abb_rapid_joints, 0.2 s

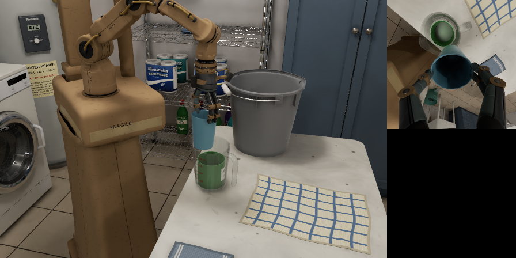R joints -34 43 75 -24 73 15, 382 204 269, 4 -5 -100, 100 3 4, 64, tips 0 -39 122, 10 39 123, -10 39 123. Torso joints 522. Camera 1192 -298 693, -78 45 -44, 50 86 -1
MoveAbsJ [-34.3,43.3,74.6,-24.4,72.9,14.5], vmax, fine, tool0;
g_MoveTo 64.0;
Set_thumb [0.0,-39.2,122.1];
Set_index [9.7,39.0,123.4];
Set_middle [-9.7,39.4,123.3];
Set_torso [521.8];

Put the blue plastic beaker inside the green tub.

MoveAbsJ [-36.7,43.9,73.9,-22.1,73.3,7.9], vmax, fine, tool0;
g_MoveTo 49.3;
Set_thumb [0.0,-6.9,114.4];
Set_index [9.7,13.3,119.3];
Set_middle [-9.7,12.6,119.2];
